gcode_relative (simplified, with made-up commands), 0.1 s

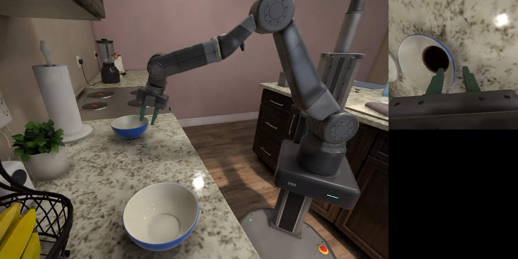R 299 -640 82, 11 -29 -95, -34 89 -31, 36. Camera 827 -158 369, -81 -41 -43, -46 89 2

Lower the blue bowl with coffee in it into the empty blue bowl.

G91 G1 X0.4 Y-1.9 Z-3.8
